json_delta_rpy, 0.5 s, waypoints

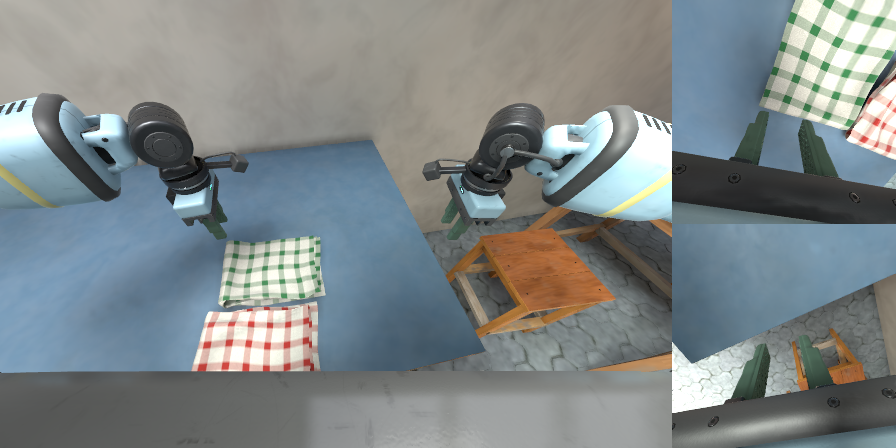R 482 -247 926, 0 1 -100, 100 -1 0, 34. L 484 248 927, 0 0 -100, -97 -26 0, 35. Base. Head 0 52. Camera 189 0 1306, 62 0 -78, 0 -100 0

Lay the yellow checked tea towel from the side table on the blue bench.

{"right": {"position": {"x": -0.1, "y": 0.0, "z": 0.0}}, "left": {"position": {"x": -0.3, "y": -0.2, "z": 0.3}}, "base": {"forward": -23.3, "left": -67.1, "turn_left": -13.1}, "head": {"pan": -0.1, "tilt": -0.1}}
